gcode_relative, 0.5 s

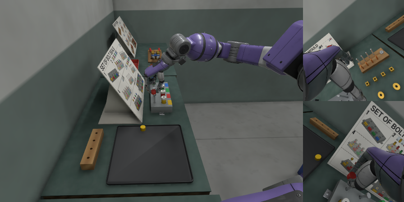R 520 -384 117, 1 0 -100, 100 4 1, 7, tips 15 31 124, 16 62 125, 7 44 66, -10 41 58. L 429 238 232, 0 0 -100, -100 0 0, 96, tips 15 12 123, 21 -106 124, 4 -106 125, -13 -107 122. Base. Camera 528 326 516, 0 -84 -54, -100 1 -1

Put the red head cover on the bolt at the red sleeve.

T1 G91 G1 X-3.9 Y-81.1 Z-10.3 A0.1 B-0.3 C-1.4 S0.0
T1 M100 (middle) 0.1 1.5 -2.0
T1 M100 (ring) -0.5 1.3 -1.0
